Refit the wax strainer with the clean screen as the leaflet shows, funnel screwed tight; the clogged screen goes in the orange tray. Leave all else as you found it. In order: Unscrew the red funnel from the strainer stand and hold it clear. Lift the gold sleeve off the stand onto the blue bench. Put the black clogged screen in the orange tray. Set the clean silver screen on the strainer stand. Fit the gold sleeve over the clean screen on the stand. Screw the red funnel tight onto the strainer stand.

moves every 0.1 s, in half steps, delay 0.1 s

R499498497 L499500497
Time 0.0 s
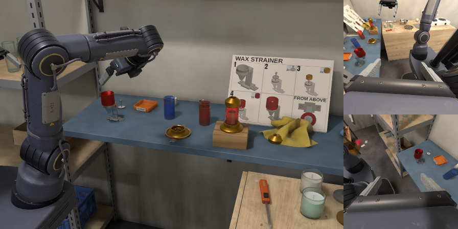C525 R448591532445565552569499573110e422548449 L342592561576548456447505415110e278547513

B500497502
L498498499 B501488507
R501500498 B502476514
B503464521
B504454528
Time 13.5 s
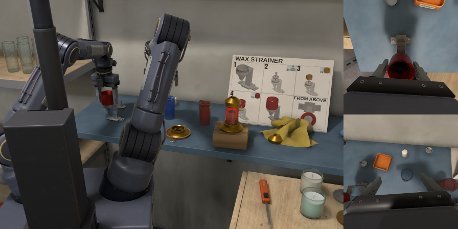C525 R486625608506583556599500488110e497549504 L425642599500600500587500450069e407564525

L498498499500598500500e479496510
L496498498500602500500
L497498496500602500500
L499498497501602498500
L499498497500602500500
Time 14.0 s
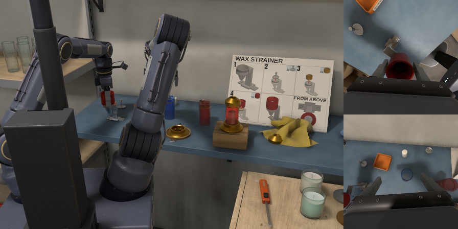C525 R485625608506583556599500488110e497549504 L425642599500600500509500400069e400562528

L496498498500602500500
L498500499498602499500
L498498499500602500500
L499498497500604500500
L497498496500604500500
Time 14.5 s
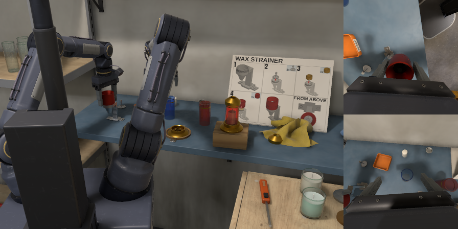C525 R485625608506583556599500488110e497549504 L425642600500600500422500437069e393561531

L499498497500602500500
L498498499500602500500
L496498498500602500500
L497498496500602500500
L499500497500602500500
